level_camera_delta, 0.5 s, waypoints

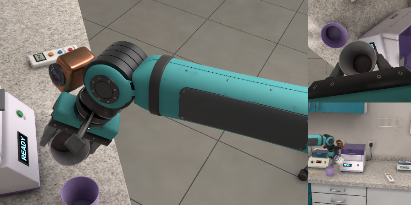R -125 577 481, -44 89 10, -90 -44 -2, 70. Camera 719, 5 68 73, 100 -7 0

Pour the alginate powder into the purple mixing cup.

R504513499540500514490
